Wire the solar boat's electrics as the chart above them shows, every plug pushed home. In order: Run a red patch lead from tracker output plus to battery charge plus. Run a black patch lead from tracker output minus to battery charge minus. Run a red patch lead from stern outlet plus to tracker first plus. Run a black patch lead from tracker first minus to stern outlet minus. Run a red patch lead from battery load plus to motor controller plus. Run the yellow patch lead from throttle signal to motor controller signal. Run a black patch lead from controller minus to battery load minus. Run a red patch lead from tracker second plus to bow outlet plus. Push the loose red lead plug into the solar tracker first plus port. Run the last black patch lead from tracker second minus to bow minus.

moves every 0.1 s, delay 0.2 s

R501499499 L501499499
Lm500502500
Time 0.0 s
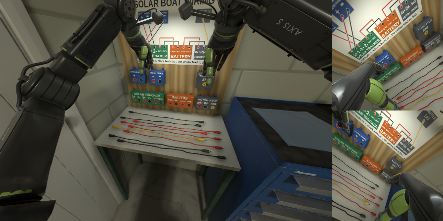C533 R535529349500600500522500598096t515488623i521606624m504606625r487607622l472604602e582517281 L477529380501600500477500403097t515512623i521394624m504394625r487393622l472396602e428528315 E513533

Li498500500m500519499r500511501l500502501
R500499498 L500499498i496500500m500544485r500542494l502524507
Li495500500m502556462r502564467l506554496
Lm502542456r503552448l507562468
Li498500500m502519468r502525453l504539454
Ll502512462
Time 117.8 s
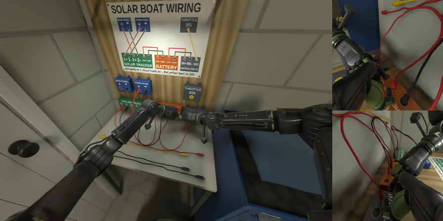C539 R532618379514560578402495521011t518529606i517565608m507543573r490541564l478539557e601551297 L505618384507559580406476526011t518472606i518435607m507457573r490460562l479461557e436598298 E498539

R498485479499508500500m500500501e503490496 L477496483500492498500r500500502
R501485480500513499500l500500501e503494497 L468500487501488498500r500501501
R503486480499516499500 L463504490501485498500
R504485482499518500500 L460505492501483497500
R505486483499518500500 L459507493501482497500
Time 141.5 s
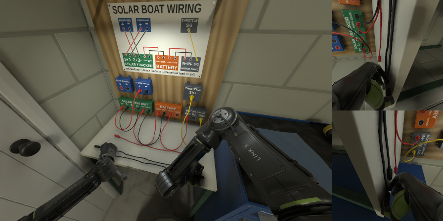C539 R539646303576563483522500597010t517529606i518565608m506544574r490540566l478539559e549566314 L413646332425563521474502403011t516471606i517435608m506456574r490460566l479461560e390614244 E498539

Ri501495500 Lt501498500i501505500
R501501498i501495500 Li501505500
Rt501501500i501495500 Lt501499501i501506500
Rt500497500i500494500 L500503497t500503500
Rt500500499i500497498 Li501506499
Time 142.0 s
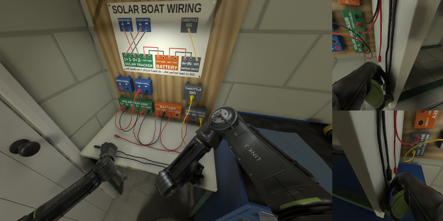C539 R539646303576563483522499597003t517534606i518561608m506543574r490540566l478539559e549566314 L413645332425563521474502403005t517467606i518439609m506456574r490460566l479461560e390614244 E498539

Rt501504498i501495497m500500498r500500498l500500498 Lt501498499i501504498
Rt501509496i502492495m500500497r500500497l501500497 Lt501493497i502507496m500500497r500500497l500500498
Rm500500497 Lt501489496i502509494l501500497
Rt501508497i502491496m500500497r500500497l501501497 Lm500500497
Rm500500497r500500497 Lm500500497r500500497l501499497
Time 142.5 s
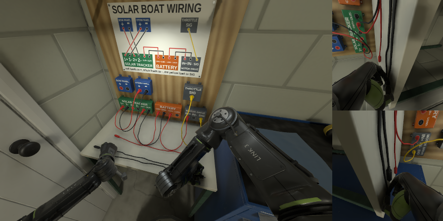C539 R540646303576563483523499597002t517534605i518559607m506544572r490540564l479539557e549566314 L412645332425563521474502403003t518466605i519441608m506456572r490460565l479461559e390614244 E498539

Rm500500497l500500498 Lm500500497
Rm500500497r500500497l500500498 Li502510495m500500497r500500497l500500498
L501502498m500500497r500500497l500500498
R500498499m500500497r500501497l500501498 L501499497
R498492499 L502494497m500500497r499499497l500499498
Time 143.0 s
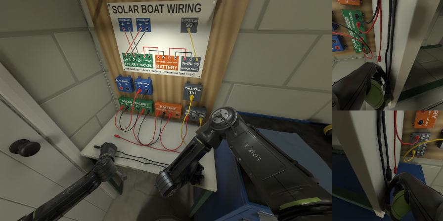C539 R540646303576563483523499597002t518535606i519559608m506544567r490540560l479540554e549566314 L412645332425563521474502403002t518465606i518441608m506456568r491460560l479460555e390614244 E498539

R497481499t501506497i501492496m500500497r500501498l500501498 L504483497
R497471500t501504498i500495497m500501498e501478502 L506471498t501493497i501509496m500500497l500499498
R498462502500499501500t501503499i500496498r499501499e504470502 L507462499500501500500t500496498i500506497m500499498r500499499
R499457504500497500500e504462500 L510457501500503500500t500497499i500505498l500499499
R500463509500493500500r499501500e497455497 L517462505499507501500r500498499
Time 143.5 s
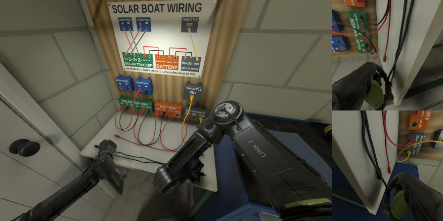C539 R538636303576563483522500598002t518534606i519559608m506544563r490541557l478541551e549561314 L414636331425563521474501403003t518466606i519441608m506456564r490459557l479459552e390613245 E498539

R500472514500488500500t500503498r500501500e497458495 L525470508499511502500m500500501
R500478519500484499500m500500501e503467495 L531477510499514503500r500499500
R501481521500483499500e508473495 L536481512499516503500
R502483521500482500500t500504498e515478495 L538484512499517503500
R502484522500482500500t500505498i501495498e519481494 L538484512499518503500t500496498i501505497
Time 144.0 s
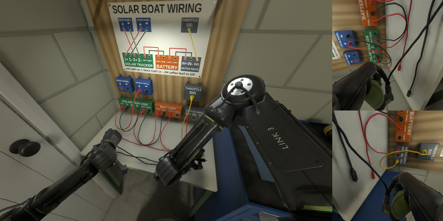C539 R538620312578562499501500600003t518534606i519559608m506545564r490542557l478541551e551540312 L427620336428561534456498410003t518466606i518442608m506455564r490457556l478458551e392611255 E498539

R502484522501482500500t500506497i501494497m500500499e521480493 L538484512499518502500t500495497i501506497
R502484521501481500500t500507497i501493497r500501499e527483493 L537484513499518502500t500496498i501505498
R503487519500481500500i501492496 L536487513499517503500t501495498i501506497m500500499
R505491517500482500500t500509496i501491496 L537492514498518503500t501494497r500500499
R507495514500482501500t501509496 L536500515498518502500t501493497i502507496
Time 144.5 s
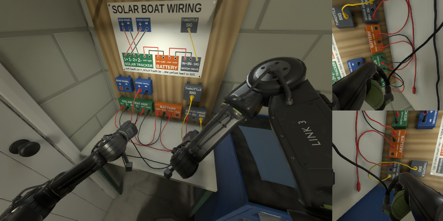C539 R538611325574562526467500594002t518534606i519559608m506545563r490543556l478541551e561529309 L447612344440558555429493430003t517466606i518442608m506455564r490457557l478458551e398610267 E498539

R508499513500482501500e540502490 L535506516499517502500t501492496i502508495
R509500512500482500500e550513489 L535510517499517502500t501491496i502509495
R510501512501481500500e554516485 L535512518499518503500
R509500512501481501500e554516480 L534512518499518503500
R509500512500482501500e554517474 L534513517499518502500
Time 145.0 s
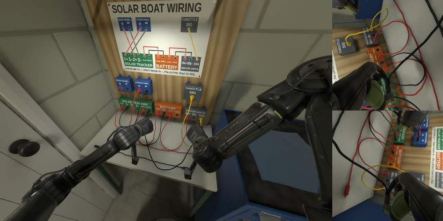C539 R541609334561562550437500577002t518534606i518558608m506545563r490543556l478541551e580526303 L468614354458557570411487457003t518466606i519442608m506455563r490457556l478458551e405608277 E498539

R509500512500482500500e551519470 L534513518499518502500
R508501513500481500500e547521467 L533513518499518502500
R505505518500482501500e534521473 L534511516499518502500
R501510522501483501500e523521482 L535510514499518502500
R494518528500484500500e511527495 L536506510498518502500
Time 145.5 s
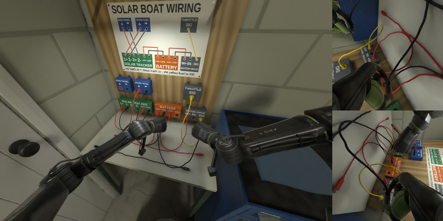C539 R545610342540561568414500551002t518534606i518558608m506545563r490543556l478541551e607536289 L487622364480557580402481489003t518466606i519442608m506455563r490457556l478458551e412605285 E498539

R489524534500486500500e502533505 L537503507498518502500
R489525536500488501500e498534508 L534501507499516502500
R491522536500490501500e493527511 L530499509499512502500
R496514535500494501500 L522498516499508501500
R500507532500497501500 L514498521500504500500
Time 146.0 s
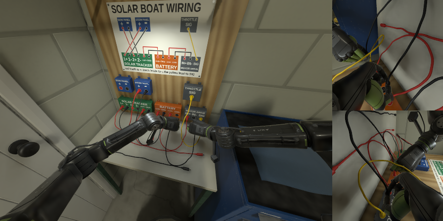C539 R541622360521561577403501526002t518534606i518558608m506545563r490543556l478541551e612551287 L508624370502559581405476520003t518466606i519442608m506455563r490457556l478458551e423599295 E498539

R501502524 L507498519500502500500
R501499515t501507497i502493496 L503498514
R501498507i501494496 Lt501492496i501507496
Rt500505498i501495497 L499498501t501495498i500505498r499499500
Lt501496498i500504498
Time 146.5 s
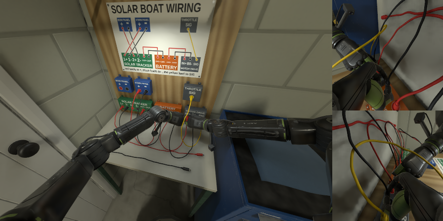C539 R541625374517561577402500522002t518534606i519558608m506545563r490543556l478541551e608555291 L514624380507559580407476526003t518466606i519442608m506455563r490457556l478458551e433593300 E498539

Ri501495498 L499499499
Rm500500501r500500501 Lm500500501
Lt500496498r500500501
R498498499
R497498499
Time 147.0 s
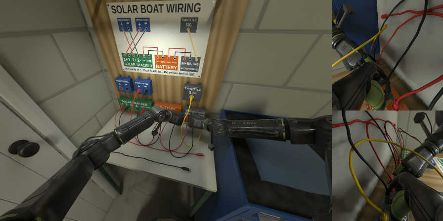C539 R541625374517561577402500522002t517534606i518559608m506545563r490543556l478541551e608556292 L514624380507559580407476526003t518466606i519442608m506455563r489457556l478458551e433593301 E498539

hold
hold
hold
R501498503 L499499503
R502497506 L499500507
R501497506 L501500507
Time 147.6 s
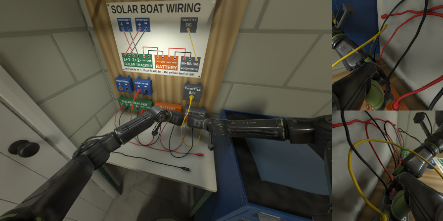C539 R541625374517561577402500522002t517534606i518558608m506545564r490543557l478541551e607555292 L514624380507559580407476526003t518466606i519442608m506455564r490457557l478458551e433593301 E498539

R500499504 L501500505
R499499502 L501499502
R499499502 L501498501
R499499502 L501499501
R499499503 L500499502
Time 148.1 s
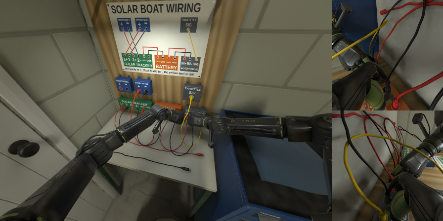C539 R541625377517561577402500522002t517534606i518558608m506545564r490543557l478541551e606555293 L515625383507559580407476526003t518466606i519442608m506455564r490457557l478458551e436592302 E498539

R499498503t501506497i501494496m500500499r500500499 L500498502
R500498502t501508497i501493496 Lt500495498r500500499
R500498502t501509496i502492496 L499498501t500494498i501506497m500500499
Ri502491496 Lt500493497
Rt500511495i502491495 Lt500492497i501507496
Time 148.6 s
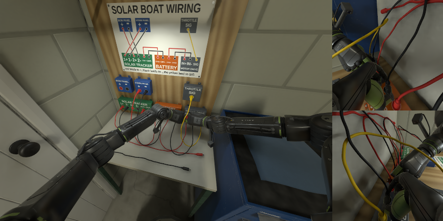C539 R541625378517561577402500522003t518534606i518558608m506545563r490543556l478541551e606555294 L516625384507559580406476526003t519466606i519442608m506455564r490457557l478458551e437591302 E498539

Lt500491496i501508495
Rt500513494i501489494 Lt501488494i502511493
R500499502t502520488i503482488m500500501 Lt502481489i504517489m500500501
Rt502524485i504479485 L499498502t502477486i505521486
R501498504m500501500 L500498503i505521485
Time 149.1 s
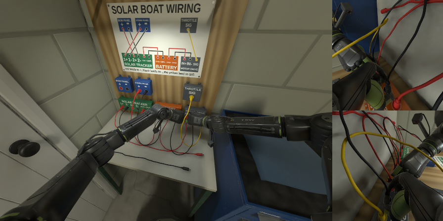C539 R541624378517561577402500522002t518534606i519558608m506545563r490543556l478541551e606555294 L516625384507559580406476526003t519466606i518442608m506455563r490457556l478458551e437591302 E498539

R502498506 L499498505t502477485m500500499
R503498508t502524484 L500498507
R504498510 L500498508
R504499512 L499498510
R505499513 L499499511
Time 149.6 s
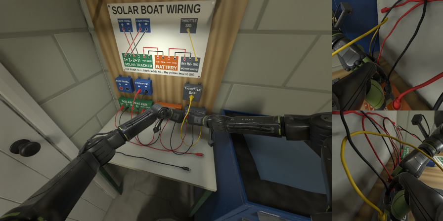C539 R542624379516561577402499521003t518534606i519558608m506545563r490543556l478541551e606555295 L516625386507560580407476526003t520466606i518442608m506455563r490457556l478458551e439591304 E498539

R505500514 L499499512
R505500514 L499500511
hold
hold
R502501505t501519489i503483489 L499499504t499482489i504517491
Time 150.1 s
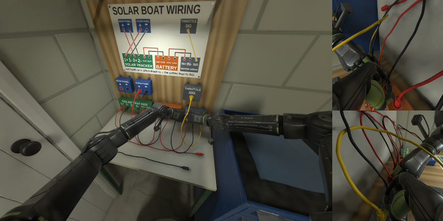C539 R542624382516562577402499521002t519534606i519558608m506545563r490543556l478541551e605555296 L517624388507560580407476526003t521466606i518442607m506455563r490457556l478458551e441590305 E498539

R499501501t500507497i501493497 L499499501t499493497i501506498
R499501500t500499500i500501500 L499498500t500501500i500499500
R499500500t500497500i500503500 Lt500503500i499497500
R500498500t500495500i500506500 L499497501t500505500i499495500
R500496500t499493501i499508500m500499505r500498503l500500503 L500495499t500505500
